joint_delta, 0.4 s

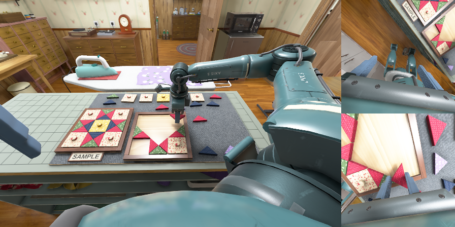R joints 101 66 -110 112 -90 79 -4, 414 -310 65, 0 0 -100, 76 -65 0, 36. L joints 146 37 -101 120 -40 90 -101, 269 106 332, 0 0 -100, 0 -100 0, 110. Torso joints 396. Base. Head -35 43. Camera 97 -48 469, 60 -42 -68, -58 -82 0

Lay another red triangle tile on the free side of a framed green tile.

R479484496494489482452497 L500501500500500500500500 E501500
